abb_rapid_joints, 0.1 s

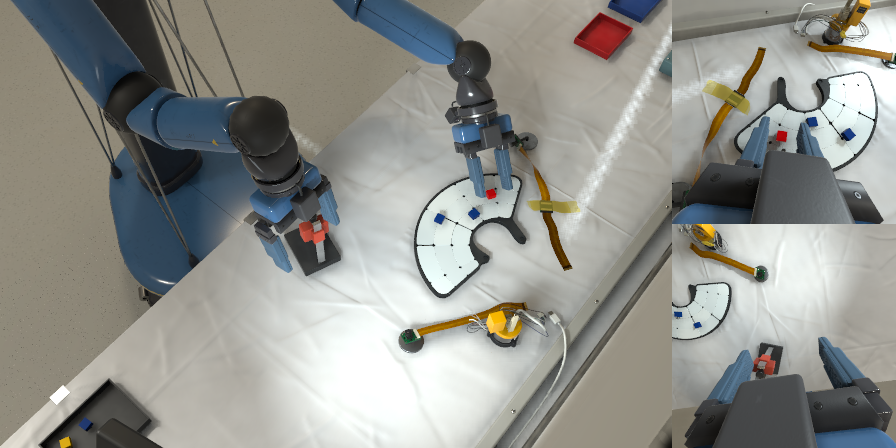R joints -4 29 94 -1 -109 3, 631 -184 194, 26 0 -97, 0 -100 0, 94. L joints 4 31 52 33 -49 -50, 743 172 38, 60 -37 -71, -52 -85 0, 40. Torso joints 652. Camera 1048 -535 1099, -38 37 -85, 75 66 -4
T_ROB_R: MoveAbsJ [-3.6,29.0,94.5,-0.8,-108.5,3.3], vmax, fine, tool0;
T_ROB_R: g_MoveTo 94.0;
T_ROB_L: MoveAbsJ [4.2,31.1,51.6,33.3,-48.6,-50.3], vmax, fine, tool0;
T_ROB_L: g_MoveTo 40.4;
Set_torso [651.5];

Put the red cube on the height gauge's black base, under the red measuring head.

T_ROB_L: MoveAbsJ [4.2,31.9,48.2,34.5,-46.4,-52.2], vmax, fine, tool0;
